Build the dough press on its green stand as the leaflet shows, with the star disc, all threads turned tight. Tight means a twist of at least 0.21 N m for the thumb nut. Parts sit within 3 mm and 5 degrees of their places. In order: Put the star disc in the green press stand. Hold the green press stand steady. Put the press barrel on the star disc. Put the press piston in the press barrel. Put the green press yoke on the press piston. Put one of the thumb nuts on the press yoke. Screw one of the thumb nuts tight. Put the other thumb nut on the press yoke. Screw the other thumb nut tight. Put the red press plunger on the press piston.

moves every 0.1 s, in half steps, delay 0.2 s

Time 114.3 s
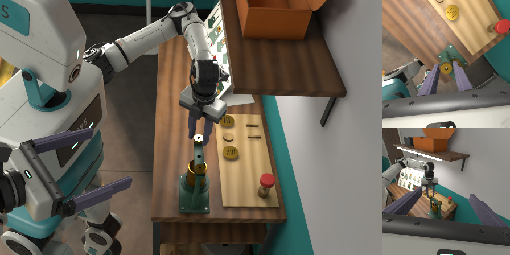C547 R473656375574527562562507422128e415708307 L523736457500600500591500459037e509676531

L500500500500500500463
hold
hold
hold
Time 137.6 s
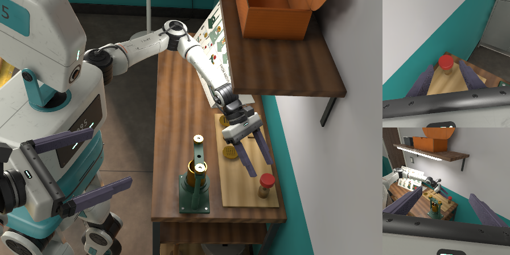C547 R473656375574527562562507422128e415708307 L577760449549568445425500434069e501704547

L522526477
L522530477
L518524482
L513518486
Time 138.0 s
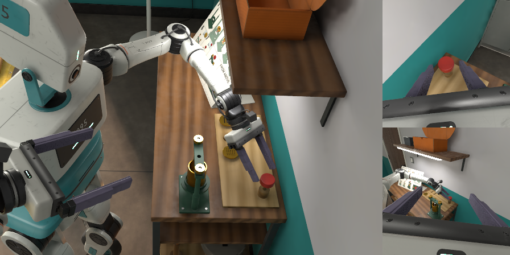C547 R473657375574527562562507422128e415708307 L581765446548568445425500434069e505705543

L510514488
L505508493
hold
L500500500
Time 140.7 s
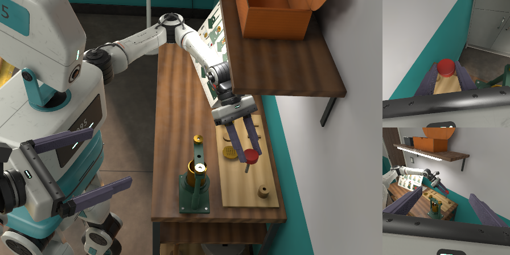C547 R473656375574527562562507422128e415708307 L561736443537568437414500450046e498698550

L404442497499526503500
L404444497499524503500
L413454497501522502500
L429468498500520500500
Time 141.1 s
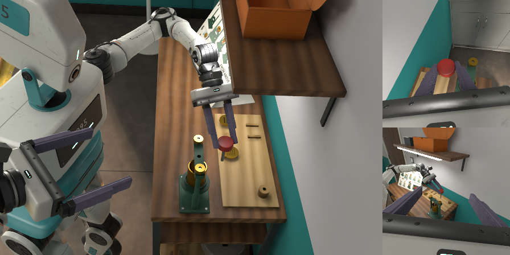C547 R473656375574527562562507422128e415708307 L540722442524568431405500467046e493696555

L459496499
L484520499
L497520499
L500506500500502500500
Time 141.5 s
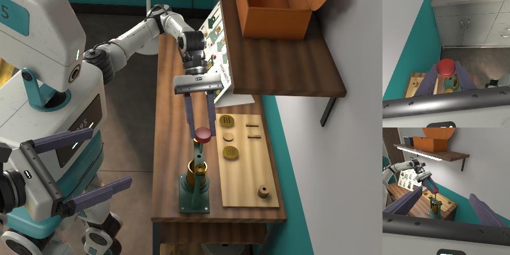C547 R473656375574527562562507422128e415708307 L525716442515568428402501480046e490695557

L500500500
hold
hold
L500506500
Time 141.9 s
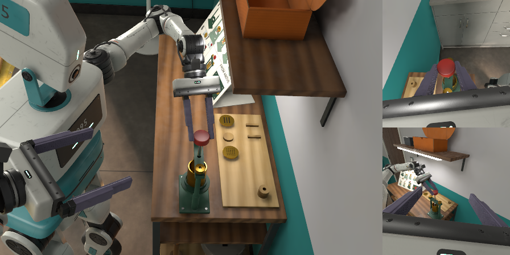C547 R473656375574527562562507422128e415708307 L524719442514568428402500481046e489696558

L500514500
L500520500
L500524500
L502528499
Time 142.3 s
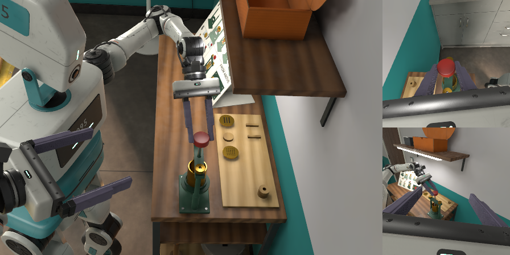C547 R473656375574527562562507422128e415708307 L524721442514568428402500481046e489696558

L500530500
L500522500
L500514500
L500508500
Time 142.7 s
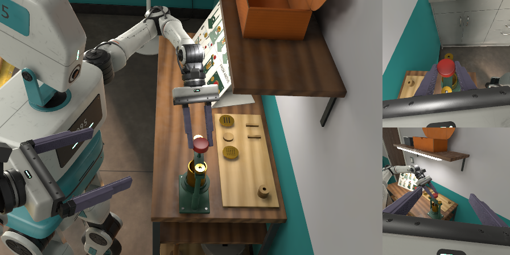C547 R473656375574527562562507422128e415708307 L524727442514568428402500481046e488697559

hold
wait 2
L500504500501500502515
hold
hold
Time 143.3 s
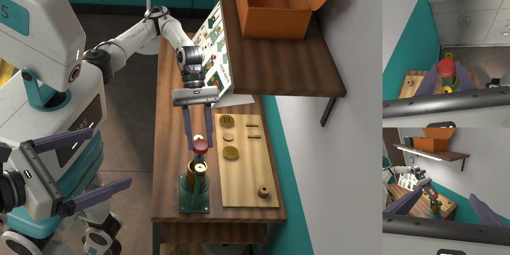C547 R473656375574527562562507422128e415708307 L524728442515567428402500481047e488698559

hold
hold
hold
hold
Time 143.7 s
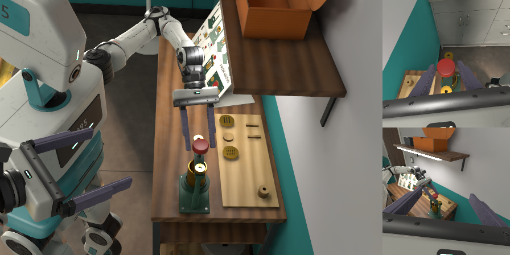C547 R473656375574527562562507422128e415708307 L524728442514568428402500481062e488698559

hold
L496484518
L492468533
L492458538
L492454538
L493444539
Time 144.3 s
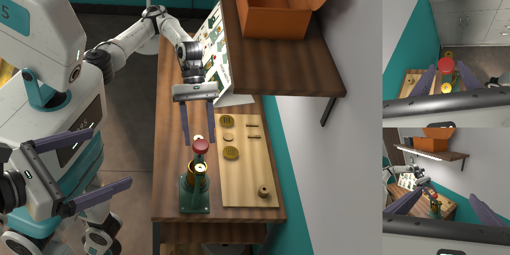C547 R473656375574527562562507422128e415708307 L523725446514568428402500480062e485698561

L491434540
L493438535
L495452525
L497474513
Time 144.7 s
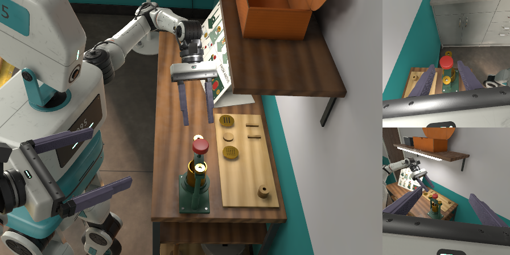C547 R473656375574527562562507422128e415708307 L522712455514568428402500480062e480697564

L499492503
hold
L500500500
hold
